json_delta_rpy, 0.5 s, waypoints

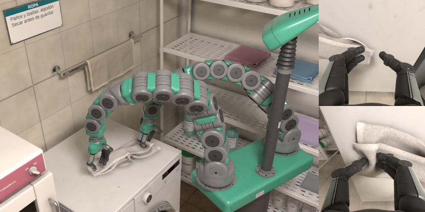R 419 358 883, 14 5 -99, -36 93 0, 20, tips 0 -19 144, 12 18 145, -12 18 145. L 338 655 937, 4 2 -100, -36 93 0, 33, tips 0 26 145, 12 -24 146, -12 -25 147. Camera -899 1138 2051, 71 -46 -53, -55 -84 0

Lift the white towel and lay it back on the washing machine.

{"right": {"position": {"x": -5.7, "y": -2.2, "z": 35.0}, "rotation": {"roll": -0.3, "pitch": 1.1, "yaw": 0.0}, "grip": 0.26, "thumb": {"thumb_x": 0.0, "thumb_y": -6.4, "thumb_z": 1.4}, "index": {"index_x": 0.0, "index_y": 6.1, "index_z": 1.3}, "middle": {"middle_x": 0.0, "middle_y": 6.3, "middle_z": 1.3}}, "left": {"position": {"x": 12.2, "y": -5.8, "z": -16.0}, "thumb": {"thumb_x": 0.0, "thumb_y": 0.1, "thumb_z": 0.0}, "index": {"index_x": 0.0, "index_y": -0.1, "index_z": -0.1}, "middle": {"middle_x": 0.0, "middle_y": -0.1, "middle_z": -0.1}}}
